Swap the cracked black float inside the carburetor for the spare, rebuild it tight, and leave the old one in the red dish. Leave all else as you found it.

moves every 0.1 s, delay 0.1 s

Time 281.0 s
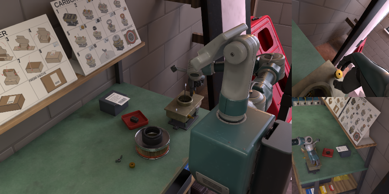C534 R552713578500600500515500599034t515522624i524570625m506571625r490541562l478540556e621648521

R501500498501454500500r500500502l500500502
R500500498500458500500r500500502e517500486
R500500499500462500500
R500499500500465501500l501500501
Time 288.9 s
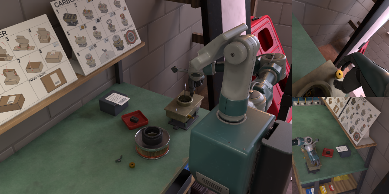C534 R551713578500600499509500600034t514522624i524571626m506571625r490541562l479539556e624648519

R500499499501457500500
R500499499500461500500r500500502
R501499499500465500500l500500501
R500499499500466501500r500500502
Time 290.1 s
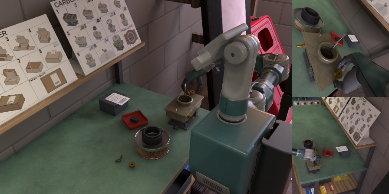C534 R551713578500600500401500486034t515523624i524571626m506571625r491541566l478539560e622648521

R500499497500444499500
R500497498501444499500
R501500497500444498500e438504517
R501500497500455498500
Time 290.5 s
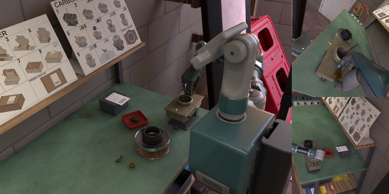C534 R551713578499600501444500417034t515523624i524571626m506571625r491541566l478539560e600649531

R500499497500476499500
Rm501503501
Rm501504501
hold
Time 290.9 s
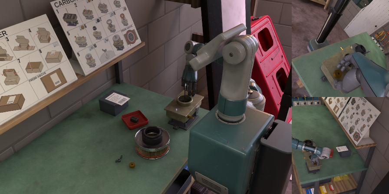C534 R551713578498600500482499402033t515523624i524571626m506569625r491541566l478539560e588649533

hold
Rt500502500i500497500m500499500
Rt500504500i500494500m499495500
R501499498501501499500t500504500i500494500
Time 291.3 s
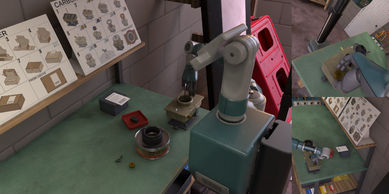C534 R551713578499600500482500402033t515523624i524570626m507570625r491541566l478539560e588649533

R501499498t500504500i500494500m500495500
R501499498500501500500t500504500i500494500m500495500
R500499498500501500500i499494500m500495500
R500499498500502500500t500499500i499498499m500495500
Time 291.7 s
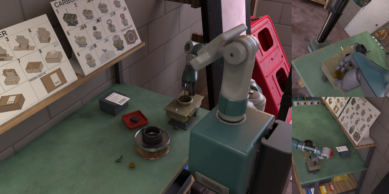C534 R551713578500600500481500402022t515527624i524563626m506564625r491541566l478539560e588649533

R500499498500504500500m500495500
R500499498500511500500t500505499i499494499m500498499
R500499498500521500500t501514497i499490498m500495497r500500498l500500498
R501500498500536501500t502521494i498487496m499492495r500500497l501500497e532497494
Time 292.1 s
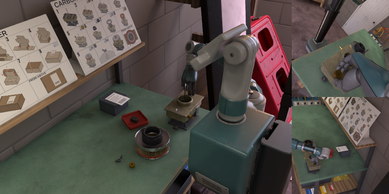C534 R551713578500600500473500404020t515526624i524562626m506561626r491541566l478539560e590649533

R501500498500549501500t503521494m499491496
R501499498500554501500i498488496r499500497l501501497
R501499498500555501500r499500497
R501499498500555501500l500500498
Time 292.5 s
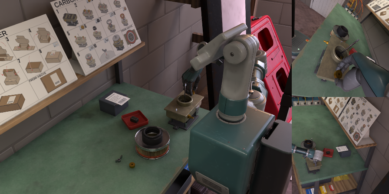C534 R551713578500600500420500440017t513528624i524560626m506560625r490541563l479539556e609648528

R501499497500553501500t505520494r500500497l500500498
R501500497500547501500
R500500497500541501500t506520494i497487496r500501497l500501498
R500500497500538500500
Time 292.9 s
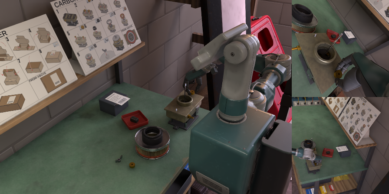C534 R551713578500600500401500514016t513529624i525561626m506560625r490540559l479540554e627647517

R500500496500536500500
R500500496501535500500i497487495r500501498l500501498
R500500496500535500500
R500500496500535500500
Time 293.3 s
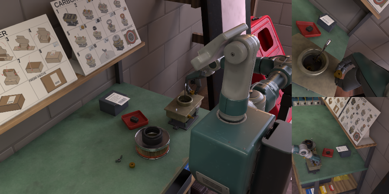C534 R551713578500600500423500564017t513529624i524561626m506560625r490541557l478541552e633647513

R499500497500537500500
R499500497500539500500
R499500497500544500500
R499500497500551500500
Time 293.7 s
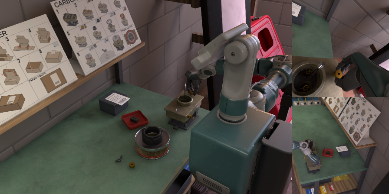C534 R552713578500600500468500595017t514529624i524561626m506560625r490542556l478541551e631647514

R498500498500555500500
R498500498499556500500
R498500498499556500500t506519494i498486495m500493497r500501500
R498500499499556499500e452495523
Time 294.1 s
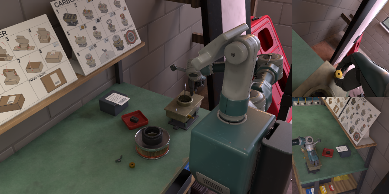C534 R552713578499600500545501589017t514529624i524561626m506560625r490542556l478541551e617649524

R498500499499556499500
R498499499499556499500
R499500499499556500500e461505510
R499500499499554500500
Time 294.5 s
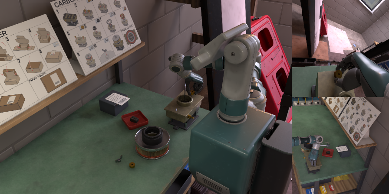C534 R552713578499600500596500526017t514529624i524561626m506560625r490543556l478541551e598649531

R499499499499537500500
R499500500500515500500t506520494i497485495
R500500500500503500500
hold
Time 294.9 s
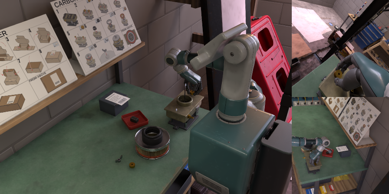C534 R552713578500600500596500473016t514529624i525561626m506560625r490543556l478541551e589651533

R500500500500499500500t506517495i497487495m500495498
R500500500500490500500t502507498i499495498m500498499
R500499500501479500500t500499500i500501500m500501500
R499499500501464500500m500501500
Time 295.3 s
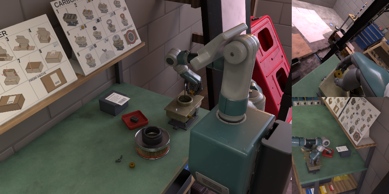C534 R552713578500600500598500478017t514529624i524561626m506560625r490543556l478541551e589650533

R499499500501451499500t500498500i500501500m500502500e529491494
R499498498501445499500t500498500i500501500m500502500
R500498498501445499500t500496500i500505500m500504500
R500499498501445499500t500494500i500509499m500508499r500498503l500499501
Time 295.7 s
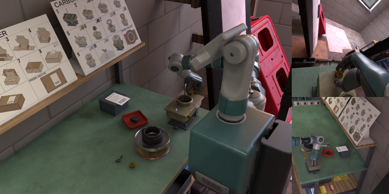C534 R552713579500600500590500543022t514527624i525563626m506564626r490543556l478541551e601648530

R500499498501445500500t501497500i499507499r500498506l501498505
R500499498501444500500m501504500r500499504l500499504
R501499498501445500500r500500502l501499506
R501499498501449500500r500500502
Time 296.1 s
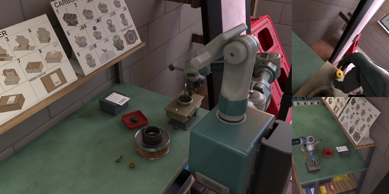C534 R551713578500600500529500596034t515522624i524571625m506571625r490541561l478540554e620648522

R501499499501453500500i500499500l501499504
R500499500501457500500r500500502l500500502
R500499500500461500500r500500502
R501499499500464500500r500500502
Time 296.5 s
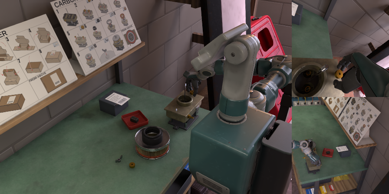C534 R551714578501600500458500591034t515523624i524571625m507571625r490541563l479539559e631647514

R501499499500466500500r500500502
R501499500500466500500
R500499500500466500500
R499500499500465500500
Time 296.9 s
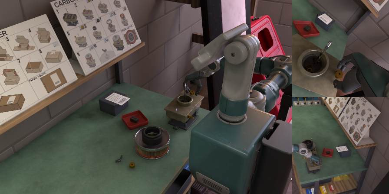C534 R551713578501600500418501557033t515523624i524570625m507571625r490541565l479539559e632647513

R499499498501462500500
R499499498501458500500
R499498498500453500500e468501523
R499499498500448500500
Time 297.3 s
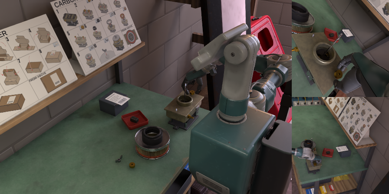C534 R551713578501600501400500504033t515523624i524570625m507571625r490541565l479539560e626648518

R499499498500445500500e448501528
R500500498500444499500
R500498498501444499500
R501500496501444498500e441501516
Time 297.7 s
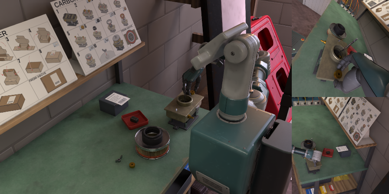C534 R551713579499600500428500431033t515523624i524570625m507571625r490541565l479539560e605648529

R502499497500455498500
R501498497500476498500
hold
Rm500503501
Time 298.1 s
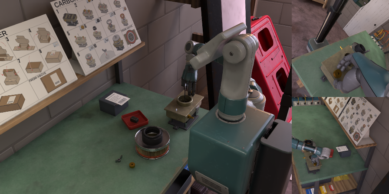C534 R551713579499600500481500402032t515523624i524570625m506569625r490541565l479539560e588648533

hold
hold
Rt500502500i500498500m500498500
Rt500505500i500495500m500495500
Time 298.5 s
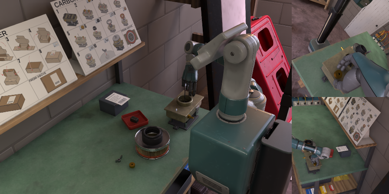C534 R551713578500600500482500402033t515523624i524570625m507571625r490541565l479539560e588648533

R500500498500501500500m500495500
Rt500504500i500495500m500494500
R501499498500501500500t500504500i500495500m500494500
Rt500501500i500495500m500494500
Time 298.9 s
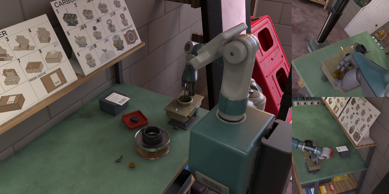C534 R551713579500600500481500402023t515527624i524565625m507565626r490541565l479539560e588648533

R501499497501502500500t500499500i500499500m500497500
R501499497501504500500t501508498i499497499m499497498
R501499498500511500500t502516496i499494498m499494497r500500497l501500497
R500499498500521500500t502522493i499491497m499491495
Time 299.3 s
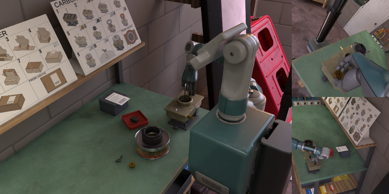C534 R551713578500600501478501402021t515527624i524563626m506562626r490541565l479539560e589648533

R500499498500536500500t502520494r500500497
R500499498500549501500t502520494i498490497m500490496r500500497l501500497
R500498498500555501500t503519494
R500499498500555501500t504519494r500500497
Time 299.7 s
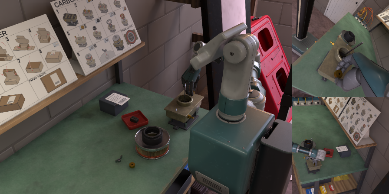C534 R551713578501600500433501425017t514530624i524562625m506561625r490541562l479539556e603648530

R500499498500554502500r500500497l500500498
R500499498500553502500
R500499497500548501500
R500499497500541501500r499501498l500501499
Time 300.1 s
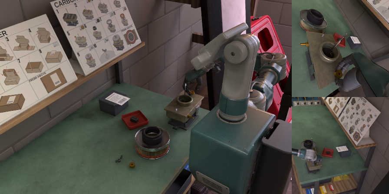C534 R551714578501600500400501497017t514530624i524562625m506561625r491540558l479539553e624647519

R499500497501538501500e516501486
R499500497501536501500
R499499498500534501500t505519494r500501499l500501499
R499500498500533500500
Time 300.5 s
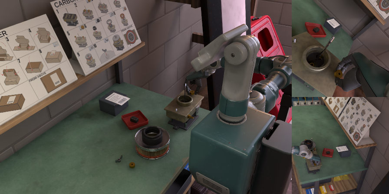C534 R552714578500600500415500553017t513530624i524562625m506561625r490541557l479540552e632647513

R499500497500535500500
R499500498500537500500
R499499498500538500500t506519494r500501499l500501499
R499499498500543500500
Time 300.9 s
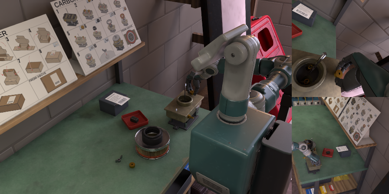C534 R552714578500600500453500588017t514530624i524562625m506561625r490542556l478541551e632647513

R499500498500550500500
R498500499500555500500
R498500499499556500500
R498500499499556500500
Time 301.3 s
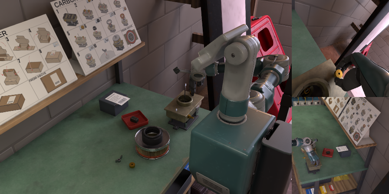C534 R552714578499600500523500597017t515530624i524562625m506561625r490543555l478542550e622649521

R499500499499556500500
R499500499499556500500
R499500499499556499500e454489516
R500500499499556499500
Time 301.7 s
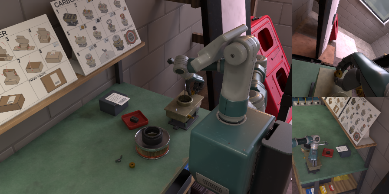C534 R552713578498600500588501548017t515530624i524562625m506561625r490543555l478542550e604653529

R500499499499556500500i498489496m500492497e464496508
R500500499499540500500
hold
R500499498500504500500
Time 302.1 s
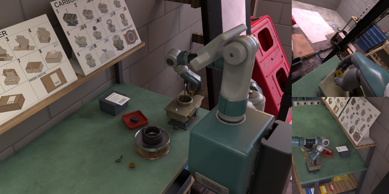C534 R552713578500600500597500476016t515530624i524562625m506561625r490543555l478542550e589650533

hold
hold
R500500499500488500500t503517495i498490497m500493497
R500499499500474500500t501508498i499496499m500497499
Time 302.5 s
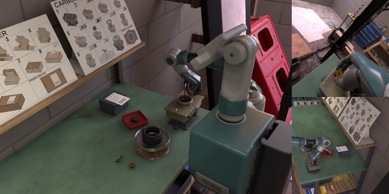C534 R552713578500600500596500472016t516530624i524562625m506561625r490543555l478542550e589650533

R500499500501460500500t499500500i500501500m500501500
R500499500501450499500t499499500
R500499499501446499500t500498500i500501500m500501500
R500499499501445500500t501498500i500502500m500502500e541495487
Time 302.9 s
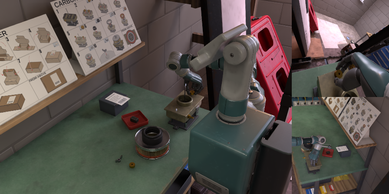C534 R552713578500600500596500527020t515528624i525563625m506563625r490543555l478542550e598649531

R500499498501444500500t500497500i500504500m500503500
R500499498501444500500t500494500i500506500m500508500r500499504l500498504
R500499498501445500500t500496500l501497504
R500499498501446500500t500498500i499503500m501504500r500498507l500499504
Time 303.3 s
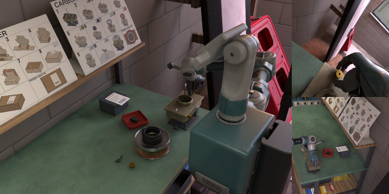C534 R552714578500600500544500590028t515524624i525567625m506567625r490542556l478541551e616648524

R500499498501449500500r500499504l500500502
R500499498501453500500l500500502
R500499499501458500500r500500502
R501499499500462501500l500500502
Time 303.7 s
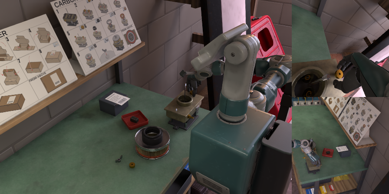C534 R551714578501600500469500595033t515522624i524570625m507571625r490541562l478540556e630647515

R501499500500465501500r500500502
R500499500500466501500r500500502l501500502
R500498499500467500500l501499502
R500498499500467500500l501500501
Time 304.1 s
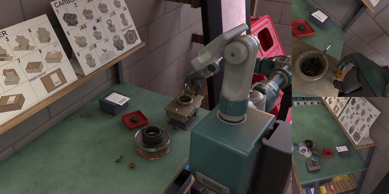C534 R551714578501600500424501565033t515522624i524570625m507571625r490540565l478540558e633647513

R500499499500466500500l500500501
R500499499501462500500l500500501
R499499498501457500500
R499498498500453500500
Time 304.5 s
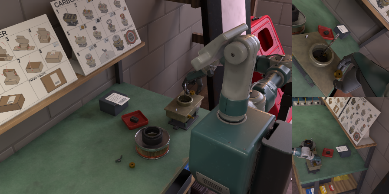C534 R551714578501600500402501518033t515522624i524570625m507571625r490540566l479539559e628647516

R499499498500448500500
R499499498500445499500e447499528
R500500497501444499500
R500497498501444499500
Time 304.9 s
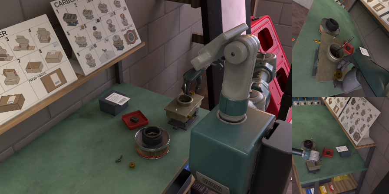C534 R551714578500600500416500446033t515522624i524570625m507571625r490540566l479539560e611648527

R501500497500444498500e438502516
R501499497500457498500
R501499497500479498500
R502500497500494499500m500503501
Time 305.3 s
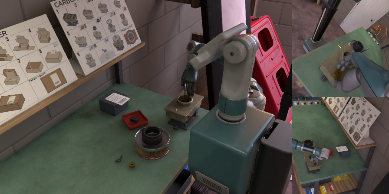C534 R551713579499600500476500403032t515522624i524570625m506568625r490540566l479539560e589648533

hold
Rm500503500
Rt500505500i500495500m500495500
hold
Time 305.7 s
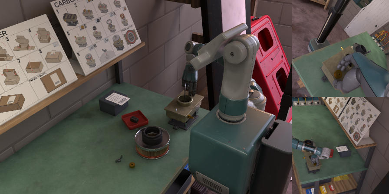C534 R551713579499600500482500402033t515522624i524570625m507571625r490540566l479539560e588648533

Rt500505500i500495500m500495500
R501499497501501499500t499504500i500495500m500494500
Rt499504500i500495500m500494500
R501499498500501500500t500499500i500495500m500494500
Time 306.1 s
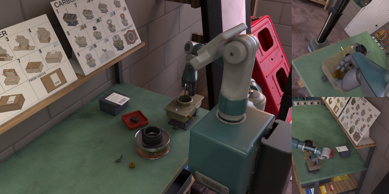C534 R551713578500600500481500402022t515527624i524564626m507565626r490540566l479539560e588648533

Rt501502499i500498499m500499499
R500499498500502500500t501509498i499495499m499496498r500500499l500500499
R501499498500507500500t502518495i499492497m499493496r500500497l500500497
R501499498500516500500t502521494i498489497m499491496l501500497
